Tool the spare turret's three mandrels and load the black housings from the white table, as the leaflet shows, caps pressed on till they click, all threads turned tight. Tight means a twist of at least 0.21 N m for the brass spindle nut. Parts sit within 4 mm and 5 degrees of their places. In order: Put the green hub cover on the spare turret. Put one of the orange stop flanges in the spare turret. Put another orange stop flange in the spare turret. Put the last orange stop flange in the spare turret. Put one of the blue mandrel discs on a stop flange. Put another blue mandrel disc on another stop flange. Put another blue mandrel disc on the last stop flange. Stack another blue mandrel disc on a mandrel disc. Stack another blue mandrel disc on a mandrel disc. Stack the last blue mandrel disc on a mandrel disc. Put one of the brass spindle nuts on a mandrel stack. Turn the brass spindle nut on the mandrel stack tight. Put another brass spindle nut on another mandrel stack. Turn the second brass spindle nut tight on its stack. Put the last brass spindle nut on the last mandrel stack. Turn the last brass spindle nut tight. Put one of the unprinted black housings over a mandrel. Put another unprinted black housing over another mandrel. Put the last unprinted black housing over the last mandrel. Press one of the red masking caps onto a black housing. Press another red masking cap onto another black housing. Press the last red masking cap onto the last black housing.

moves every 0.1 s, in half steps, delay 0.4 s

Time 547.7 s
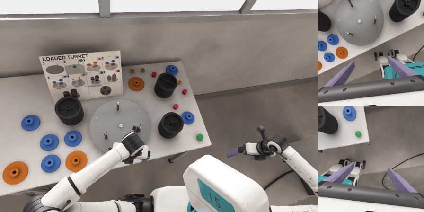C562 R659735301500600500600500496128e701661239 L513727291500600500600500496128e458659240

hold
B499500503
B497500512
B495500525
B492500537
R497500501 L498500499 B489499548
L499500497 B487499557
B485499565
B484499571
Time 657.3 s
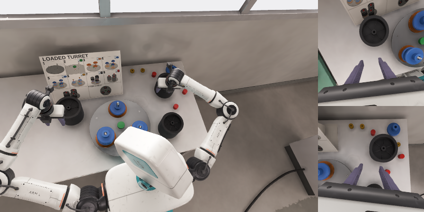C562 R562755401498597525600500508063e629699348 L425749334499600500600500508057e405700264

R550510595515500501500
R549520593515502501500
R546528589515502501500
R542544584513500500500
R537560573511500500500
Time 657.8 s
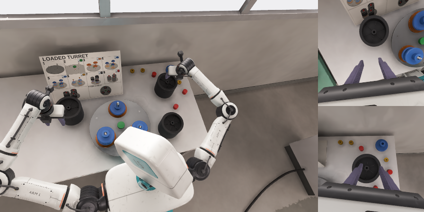C562 R577754427497593535600500508063e629702348 L425749334499600500600501509057e405701264

R528578557509500499500
R519584541508500501500
R509570522
R502548507
R497524501
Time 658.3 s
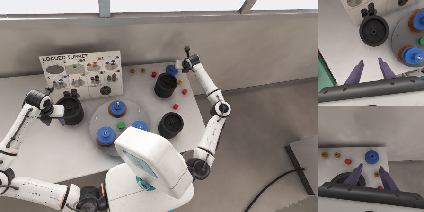C562 R590765450497589545600500508063e624709353 L425749334499600500600501508057e405701264

hold
hold
R500500500
B501500500
B510500500
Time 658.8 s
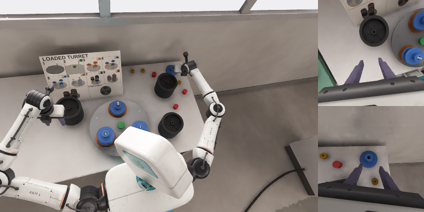C562 R592780456496588548600500508063e622717354 L425749334499600500600500508057e405701264

B524500500
B535500500
B535500500
B523500500
hold
hold
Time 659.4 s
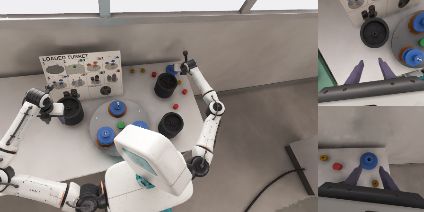C562 R591780460496587548600500508063e621717358 L424749337499600501600501508057e403701268

hold
hold
hold
hold
R500524500
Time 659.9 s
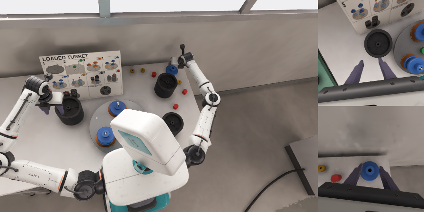C562 R588780470496588548600500508063e618717368 L421749348500600500600500508057e400701278

R497550501
R497558501
R499546502
R500526500
hold
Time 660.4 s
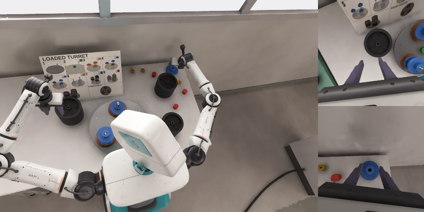C562 R588782470496588548600500508063e618718368 L421749347499600500600500508057e400701277

hold
R500500500500500500460
R500500500500500500460
R500500500500500500460
hold
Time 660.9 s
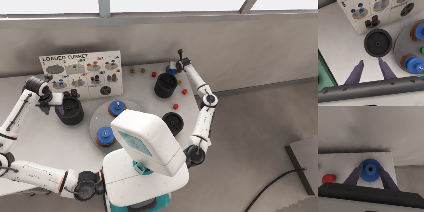C562 R588792470496588548600500508063e617722369 L421749347499600500600500508057e400701278

R500500500500500500460
R500500500500500500490
R500500500500500500490
R500500500500500500490
hold
hold
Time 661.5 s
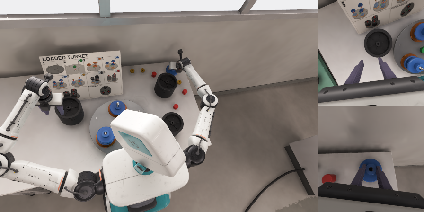C562 R588792470496588548600500508039e617722369 L421749347499600500600501508057e400701278

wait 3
R500482500
R500460500
R496430499
R494408493
R485400484
R474404473
R461414462
R448426449
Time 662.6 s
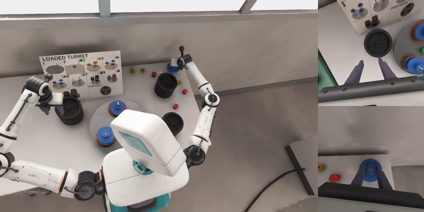C562 R587781470496588548600500508039e618719368 L421749348499600500600501508057e400701278

R439442439
R434456435
R429468431e501472492
R426476428e496472494
R425484426
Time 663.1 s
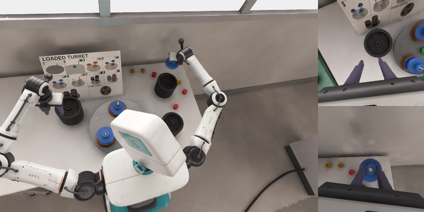C562 R578758460496587548600500508039e621708366 L421749348499600500600500508057e400701278

R425490426
R427494426
R425498426
R425502426
R425502426
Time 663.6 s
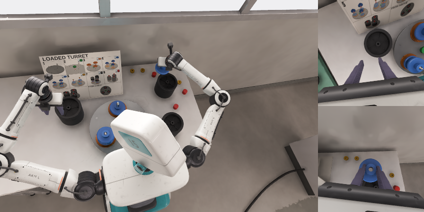C562 R558751440496587548600500508039e621701364 L421749347499600500600500508057e400701278

R425502426
R425504426e448478509
R427504426e442478506
R427502426e440482506
R427502426e435484504
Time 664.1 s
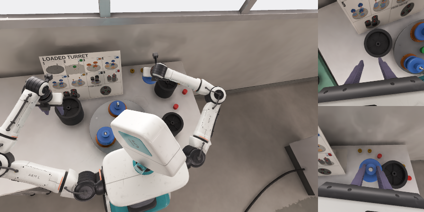C562 R538750420496587548600500508039e614697366 L421749348499600500600501508057e400701278

R426502428e429484502
R424504427e424484498
R425504426
R427502426
R431502432
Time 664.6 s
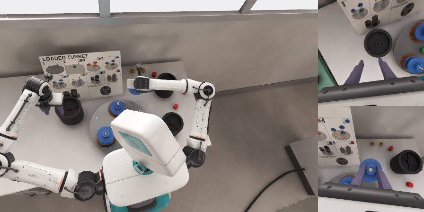C562 R518752400496588548600500508039e598691367 L421749348499600500600501508057e400701278

R447502446
R466500466
R483500483
hold
hold
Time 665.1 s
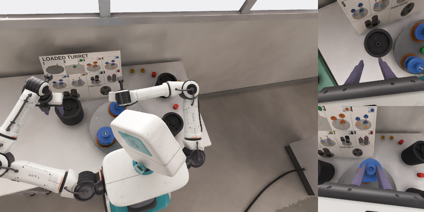C562 R499753380497588548600500508039e576688365 L421749347499600500600501509057e401701278

hold
R502514501
R502532501
R502548501
R501552498
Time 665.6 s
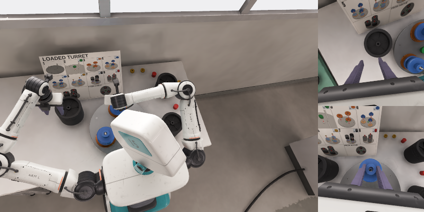C562 R496753377496588548600500508039e571688364 L421749348499600500600501508057e400701278

R500546500
R500540500500500500518
R500522500
hold
R500500500
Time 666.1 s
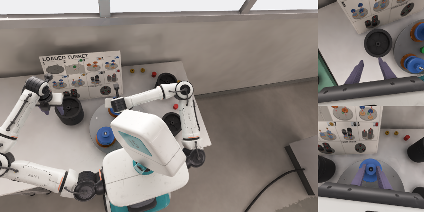C562 R496763377496588548600500508039e570692365 L421749348499600500600500508057e400701278

hold
hold
R501484503
R503464510500498500500
R508442531503496499500
R512430554503492499497
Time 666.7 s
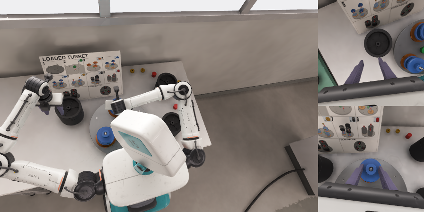C562 R496767377496588548600500508057e569694366 L421749347499600500600500508057e400701278

R516432572502490501500
R520442584504488501500
R520448590506486500500
R520450590506486500500
R520452590506486500500
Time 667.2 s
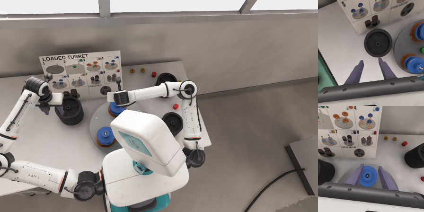C562 R498754386494587549599500512057e574690366 L421749347500600500600500508057e400701278

R522452591506486502500
R521452593506486502500
R521454593508486503500
R521460593508486503500
R522468596506486502500
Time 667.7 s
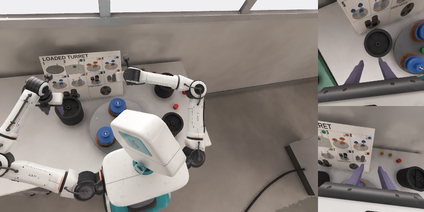C562 R503740410487585551597500525054e585689367 L421749347499600500600500508057e400701278

R521480599506486502500
R522496597508486503500
R519524588508486501500
R517550576506488500500
R510576553504492501500
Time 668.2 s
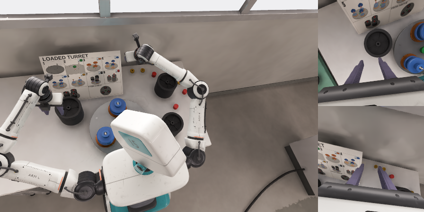C562 R509729436478583552593500538054e589692368 L421749347499600500600501508057e400701278

R505594532504496501500
R503604516
R500606506
R498604499
R501604498
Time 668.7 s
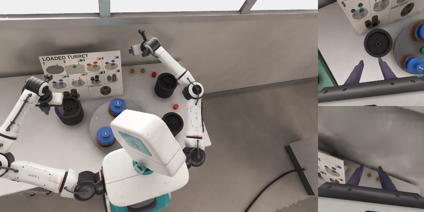C562 R514741456472580553588500547054e587701371 L421749348499600500600501508057e400701278

R500604500
R500600500e499536502
R499576497e497530503
R501548498e502524501
R500522500e502512501
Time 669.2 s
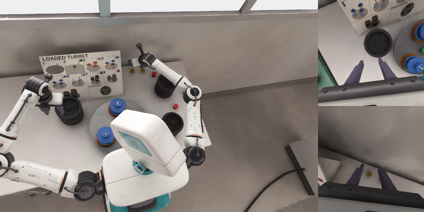C562 R514770457472580553588499547054e591714373 L421749347500600500600500508057e400701278

Re500502500
hold
hold
R500522500
R500542500
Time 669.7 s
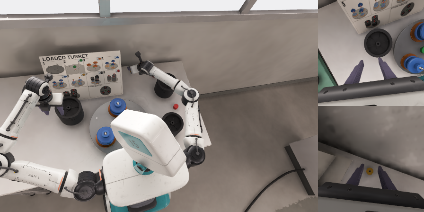C562 R514785457471580553588500548054e591722374 L421749347499600500600501509057e400701277

R500546500
R499536502
R500522500
hold
hold
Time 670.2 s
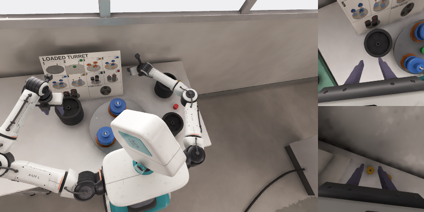C562 R514791457472580553588500548054e590724374 L421749348499600500600501508057e400700278

R500500500500500500460
R500500500500500500460
R500500500500500500460
hold
R500500500500500500460
R500500500500500500490
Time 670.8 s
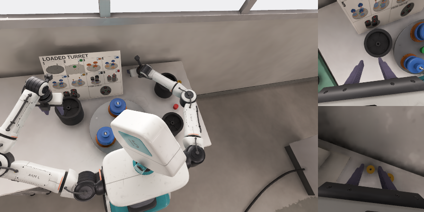C562 R514794457471580553588500548054e589726374 L421749347499600500600501508057e400700278

R500500500500500500490
R500500500500500500490
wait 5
R500480500
R500458500
R500426500
R500402500
R500390500
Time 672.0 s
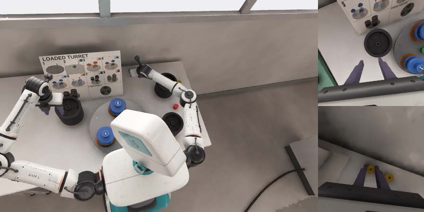C562 R514794457471580553588500548030e589726374 L421749347499600500600501508057e400700278

R497390497
R496390492
R495392485
R491400467
R486412446
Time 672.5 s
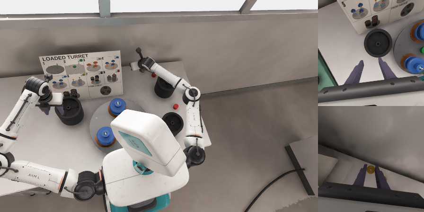C562 R514774457471580553588500548030e591716374 L421749347499600500600500508057e400700278

R483434425
R478458409
R477484400
R475502395
R477518396e512482492
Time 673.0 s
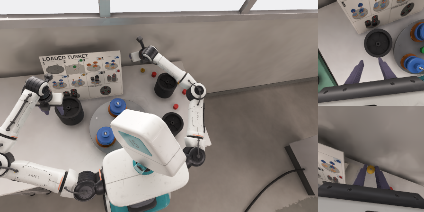C562 R512746450471579554588500548030e592703372 L421749348499600500600500508057e400700278

R475526395e505484493
R475530395e495488496
R477534396
R476534397
R475532399
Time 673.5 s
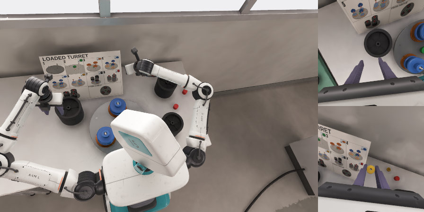C562 R506742423471579554588499547030e598696369 L421749347500600500600500509057e400701278

R476532397
R476530402
R481524425
R488516451
R494508476
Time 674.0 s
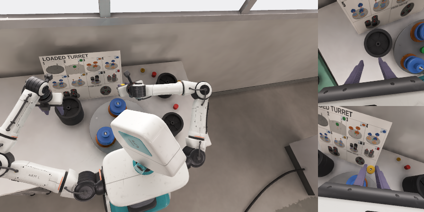C562 R499750395471579554588499547030e593693368 L421749348499600500600500508057e400701278

hold
R500500500
hold
R500500500
R500510500
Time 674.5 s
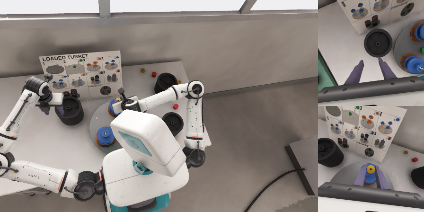C562 R495756377472579554588500547030e584692368 L421749347499600500600501508057e400701278

R500522500
R500524500
R500520500
hold
hold
hold
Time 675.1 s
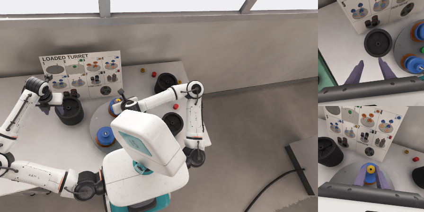C562 R495758377472580553588500548030e584693368 L421749347499600500600501508057e400701278

R500502500
R500500500500500500514
hold
hold
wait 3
R500500500498500499500
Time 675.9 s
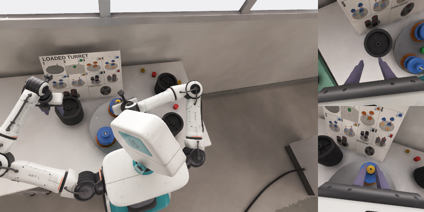C562 R495760377471579554588500548030e583694369 L421749347499600500600500509057e400701278

R500500500494500498500
R500500500489500494500
R500502500481500489500
R501502498471500485500
R503504499468500484500
R503504497468500484500
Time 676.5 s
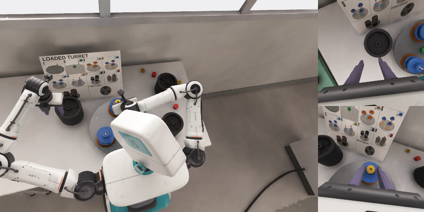C562 R495760377472581552588500548044e583694369 L421749347499600500600500509057e400701278

R501504496468500482500
R501502496470500483500
R501502496469500485500
R501504496469500485500
R501504498477500487500
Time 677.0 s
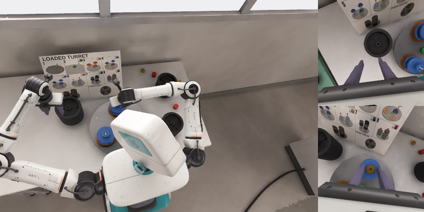C562 R496761377484594530588500547044e581696369 L421749348499600500600501508057e400701278

R501502498486500493500
hold
R500500500498500499500
R500500500
hold
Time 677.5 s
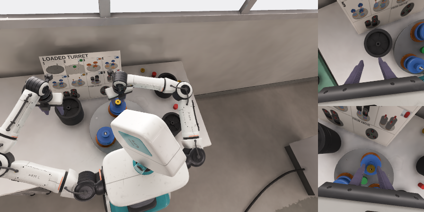C562 R496762376499600503588500548044e572700369 L421749348499600500600501508057e400701278

R500500500502500501475
hold
hold
hold
hold
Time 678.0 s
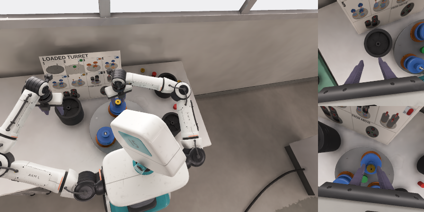C562 R496762375500600499588500548044e571701369 L421749348499600500600501508057e400701278

hold
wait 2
R501500503500542500500
R501500503500586500500e500484496
R501500503500602500500
R499500502500602500500
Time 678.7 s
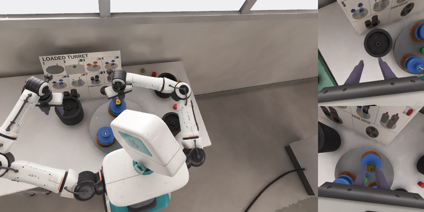C562 R496762375500600500588500548030e571701369 L421749347499600500600500508057e400701278

R501500503500602500500
R501500503500604500500
R501500503500604500500e498480493
R501500503500602500500
R501500503500602500500
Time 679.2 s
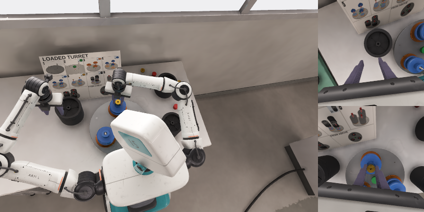C562 R496762375500600500598500481030e571698368 L421749347499600500600500509057e400701278

R501500503500604500500
R501500503500604500500
R501500503500602500500
R501500503500602500500e495478490
R501500503500604500500
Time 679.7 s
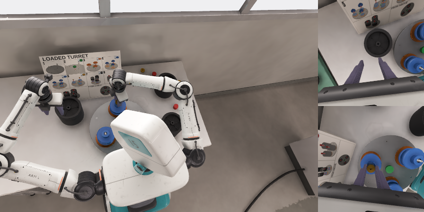C562 R496762375500600500540500408030e571694366 L421749347499600500600500508057e400701278

R501500503500604500500
R501500503500602500500
R499500502500602500500
R499500502500602500500e493476485
R499500502500602500500
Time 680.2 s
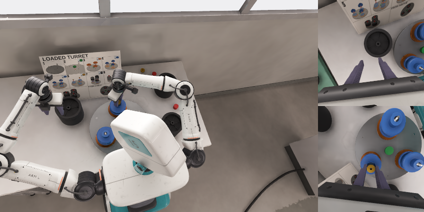C562 R496762375500600500447500415030e570689364 L421749347499600500600501508057e400701278

R502500501500602500500
R502500501500602500500
R499500502500602500500
R499500502500602500500
R499500502500602500500
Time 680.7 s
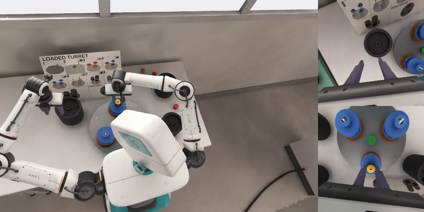C562 R496762375500600500400500495030e569683361 L421749347499600500600501508057e400701278

R499500502500602500500e486474476
R499500502500596500512
R499500502500560500500
hold
R499500502500502500500
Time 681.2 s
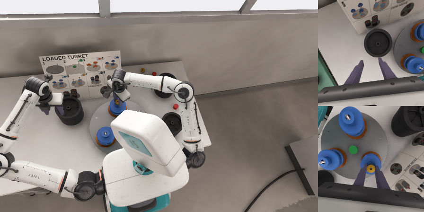C562 R496762375500600500439500579030e567678356 L421749347499600500600501508057e400701278

hold
R501500498
hold
hold
R500500500500454500500
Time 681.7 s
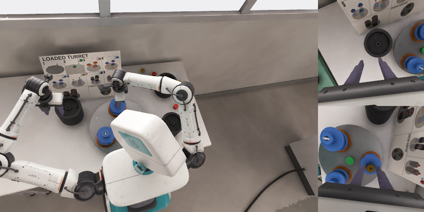C562 R496762376500600500481500598042e565674353 L421749348499600500600501508057e400701278

R500500500500408500500
R500500500500392500500
R500500500500392500500
R500500500500392500500
R500500500500392500500
R500500500500392500500
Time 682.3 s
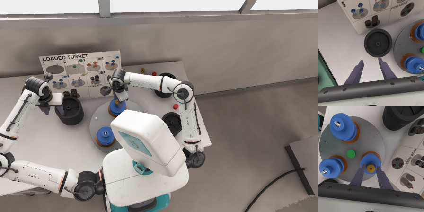C562 R496762376500600500440500580042e566677355 L421749347499600500600501508057e400701278

R500502500500392500500
R500500500500392500500e507516511
R500500500500392500500
R500500500500392500500
R500500500500390500500
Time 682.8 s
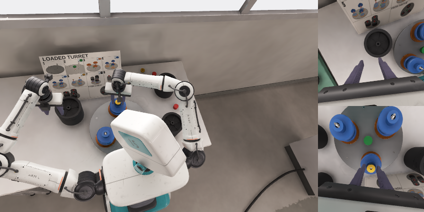C562 R496762376500600500400500491042e569684361 L421749347499600500600500508057e400701278

R500500500500390500500
R500500500500392500500
R500502500500392500500
R500502500498392499500e500516506
R500500500498392499500
